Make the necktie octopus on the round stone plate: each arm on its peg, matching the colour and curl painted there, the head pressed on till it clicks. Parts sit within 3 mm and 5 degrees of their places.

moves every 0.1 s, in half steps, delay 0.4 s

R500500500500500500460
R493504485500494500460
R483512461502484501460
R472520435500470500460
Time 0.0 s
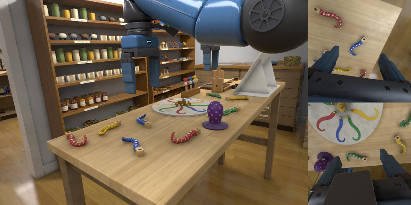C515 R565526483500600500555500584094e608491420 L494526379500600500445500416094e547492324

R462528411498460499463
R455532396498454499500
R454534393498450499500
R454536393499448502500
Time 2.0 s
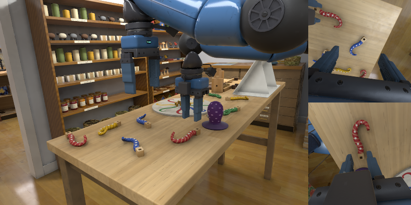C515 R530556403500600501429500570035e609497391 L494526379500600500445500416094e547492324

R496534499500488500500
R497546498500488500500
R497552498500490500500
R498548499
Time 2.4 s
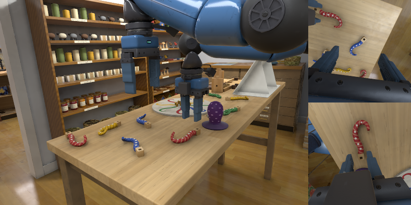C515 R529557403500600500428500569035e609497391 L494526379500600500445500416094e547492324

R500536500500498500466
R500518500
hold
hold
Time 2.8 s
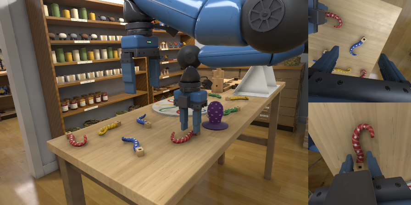C515 R529568402501600500423501563035e607496391 L494526379500600500445500416094e547492324

hold
hold
R501496498 L498498496500496500500
R500476500 L486498481503480502500
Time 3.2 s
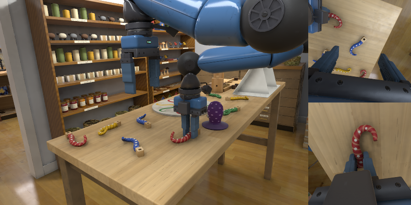C515 R528571402501600500422501563019e606496391 L494526379500600500445500416094e547492324

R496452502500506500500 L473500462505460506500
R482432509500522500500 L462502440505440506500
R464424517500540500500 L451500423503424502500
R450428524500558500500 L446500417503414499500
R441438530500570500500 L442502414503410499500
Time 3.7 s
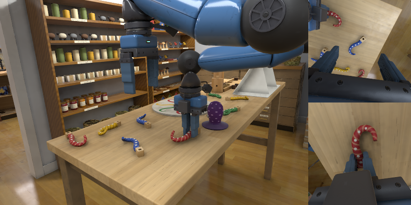C515 R528569402500600500422501563019e606496391 L493526377499600501451500413094e547492323

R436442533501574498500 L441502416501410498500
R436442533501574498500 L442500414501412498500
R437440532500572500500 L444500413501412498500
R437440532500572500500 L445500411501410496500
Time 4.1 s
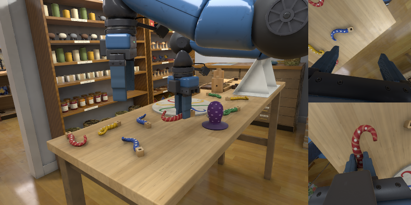C515 R521553406500600500444500583019e600494393 L483526361496600503504503400094e546494316

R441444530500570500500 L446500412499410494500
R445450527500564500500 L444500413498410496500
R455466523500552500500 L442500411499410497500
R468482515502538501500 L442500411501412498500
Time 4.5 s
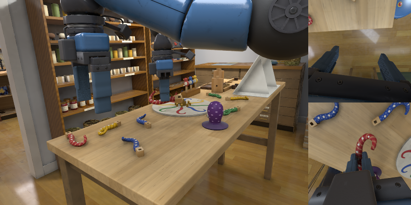C515 R507540413500600500497500600014e585487397 L470526342496600502567504426094e541493311

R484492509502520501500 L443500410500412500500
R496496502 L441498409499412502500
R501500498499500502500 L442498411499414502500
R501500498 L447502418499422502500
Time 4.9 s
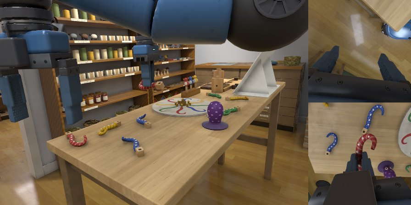C515 R494530420501600499547500588014e571476402 L455527320500600500600500496094e530489304

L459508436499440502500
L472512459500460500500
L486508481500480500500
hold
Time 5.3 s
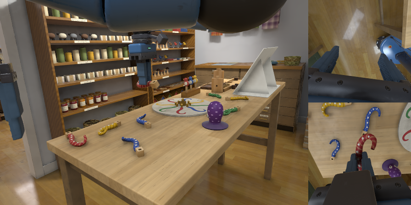C515 R493529420500600500552500585014e570475402 L444527302500600501585500553094e522485299

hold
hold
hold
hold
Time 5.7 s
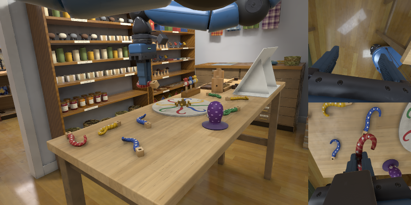C515 R492529420500600499552501585014e570476402 L437529292500600501563499578094e516481295

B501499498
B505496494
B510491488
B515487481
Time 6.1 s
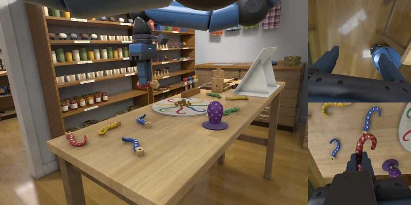C515 R493529420500600499552501585014e570476402 L437529292500600500563500578094e516481295

B520483474
B524479470
B526476466
B527474464
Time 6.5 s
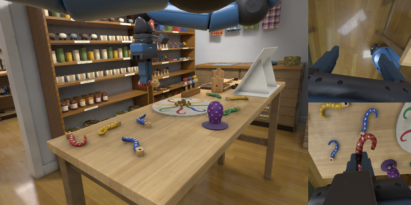C515 R494529424500600500554500584014e571476406 L436529297500600501564499576094e515481300

B529474462
B529474462
B528474462
B527475464
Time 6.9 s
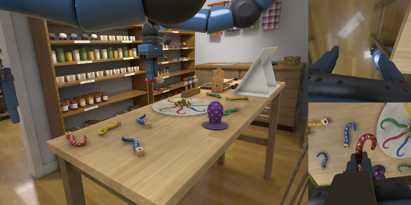C515 R499529449500600500561500579014e575476423 L430529328500600500571500570094e509481322

B525477467
B522480470
B518484475
B514488482
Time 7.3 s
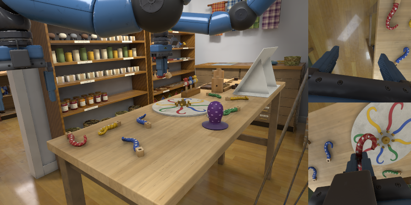C515 R510529480500600499570501571014e582476444 L427529367500600500579500561094e505481353

B509492489
B504497495
hold
hold
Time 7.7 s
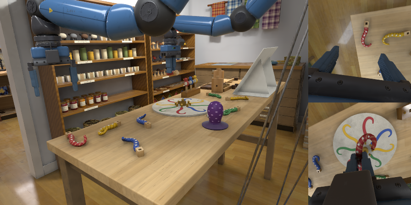C515 R521530503500600499576501565014e589476460 L428529399500600500584500554094e504481376

hold
hold
hold
hold
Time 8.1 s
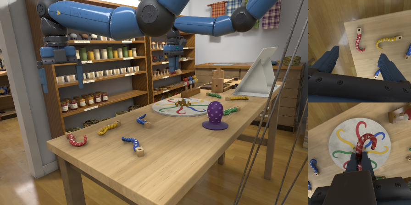C515 R524529507500600499578501563014e591476464 L428529405500600500586500552094e504481381

R500506500e500506500 L500506500e500506500
R501518498e500520500 L501520498e500520500
R499534498e500534500 L501534498e500534500
R501546498e500542500 L501546498e500542500
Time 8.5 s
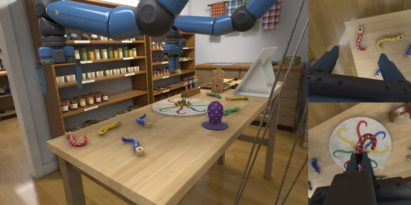C515 R524529507500600500578500563014e591476464 L428529405500600500586500552094e504481381

R500550500e500542500 L500552500e500542500
R499544502e500540500 L500544500e500540500
R499538502e500540500 L500536500e500540500
R502538501e500540500 L500536500e500540500
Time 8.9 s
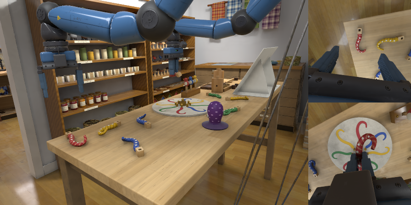C515 R524535507500600500578500563014e591482464 L429535405500600500586500552094e504488381

R502538499e500540500 L500538500e500540500
R501532498e500540500 L500534500e500540500
R500522500e500536500 L500522500e500536500
R500508500
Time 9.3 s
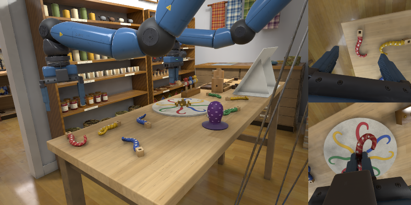C515 R524545507500600499578501563014e591491464 L428545405500600500586500552094e504497381

L502500501
hold
hold
hold
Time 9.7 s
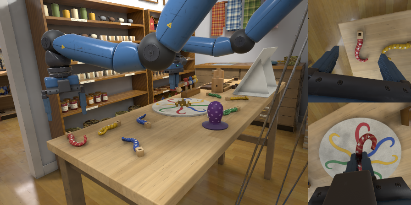C515 R524552507500600500578501563014e591498464 L428551405500600500586500552094e504504381

R501516498 L503520497500500500460
R502530499 L503536495500498500460
R502530499 L503526497500498500460
R504526499
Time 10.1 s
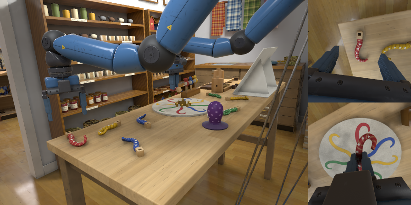C515 R524551507500600500578501563014e591498464 L429551405500600500586500552094e504503381

R502514499502500501500 L502500501500500500460
R502504499 L502500501500500500461
hold
hold
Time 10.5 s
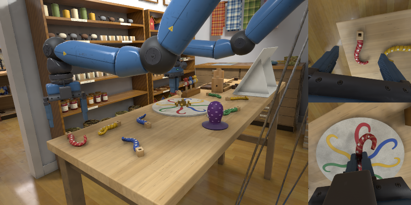C515 R524557507500600499578500563014e592499463 L429556404500600500585500553081e505504381

hold
hold
hold
L501498498
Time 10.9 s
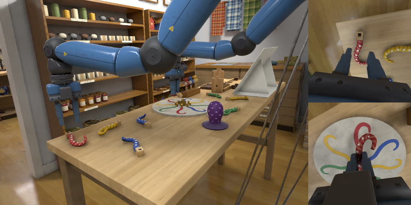C515 R525558507500600500578500563014e592499463 L429556404500600500585500553035e505504381

R499498498
hold
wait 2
R499500502496498507500
R499500504493496517500
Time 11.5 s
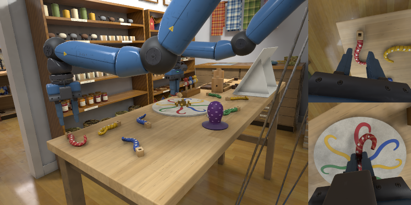C515 R524558506500600500578500563014e592499463 L429556404500600500585500553035e505504381

R496502507491494525500
R496504507490494528500
R494502507489494532500
R494502507489494534500
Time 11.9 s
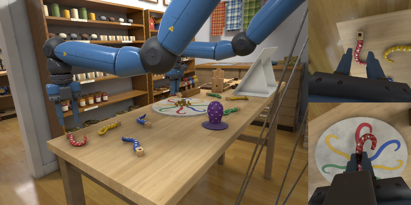C515 R524558507496600498577504564014e592499463 L429556404500600500585500553035e505504381

R494502509491494533500
R496502507492494531500
R497502505491494525500
R497500503493496517500
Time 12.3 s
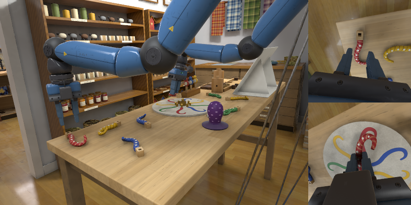C515 R523559508470595489569529566014e602505464 L429556404500600500585500553035e505504381

R499500502
R500500500499500502500
hold
hold
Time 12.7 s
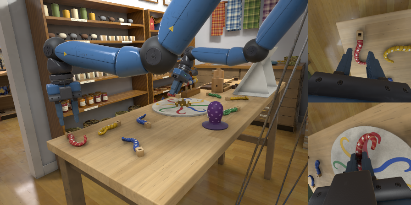C515 R522560510455587482560544567014e606507465 L429556404500600500585500553035e505504381

R501510498499500502500
R501520498499500504500
R502522501
R500518500
R500512500
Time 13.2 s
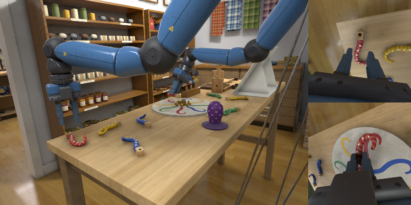C515 R522560510453586482559546566014e607507465 L429556404500600500585500553035e505504381

hold
hold
R500498500
R500500500
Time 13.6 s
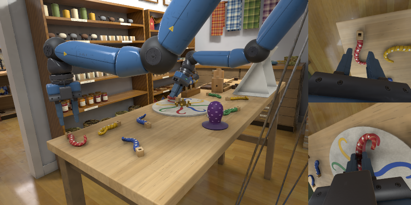C515 R522564510452585481558547566014e607507465 L429556404500600500585500553035e505504381

R500506500
R500512500500500500510
hold
hold
hold
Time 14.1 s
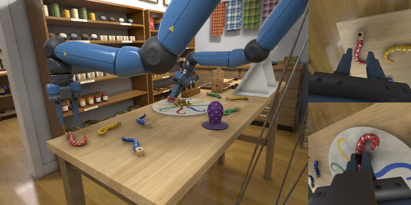C515 R522565510452585481558547566014e607507465 L429556404500600500585500553035e505504381

R502500501
R506494502
R510484503
R515476506501500496500
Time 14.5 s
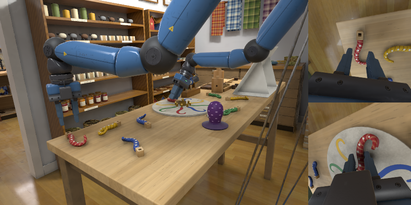C515 R522566510452585481558547566024e607507465 L429556404500600500585500553035e505504381

R521470508503500490500 L501498498
R523468506508500477500
R525468507513500466500
R532468504515500458500
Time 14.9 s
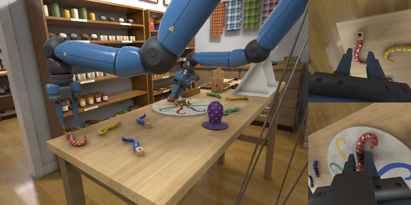C515 R523565510452585481558547566024e608507465 L429556404500600500585500553035e505504381

R541470502518500455500
R547472502518500457500
R551476501514504462511
R551486501506518477500
